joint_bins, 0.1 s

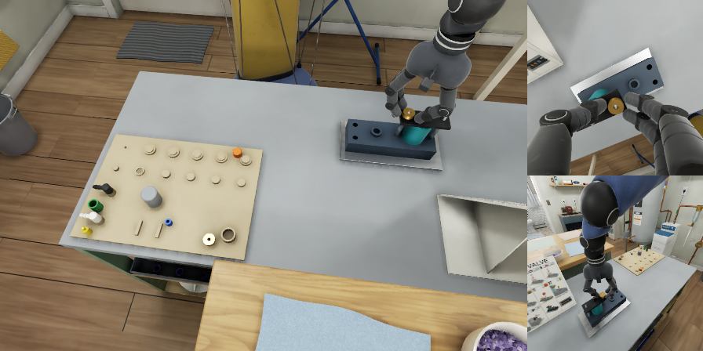R joints 114 2 -130 83 -54 27 -45, 843 83 147, 0 0 -100, -80 -60 -1, 28, tips 0 -26 177, 15 25 178, -15 24 178. Torso joints 674. Base. Camera 1214 -357 704, -47 11 -88, 26 96 -2

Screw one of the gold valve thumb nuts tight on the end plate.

128 128 128 128 128 128 128 34 128 130 128 128 126 128 128 126 128 128 128 128 128
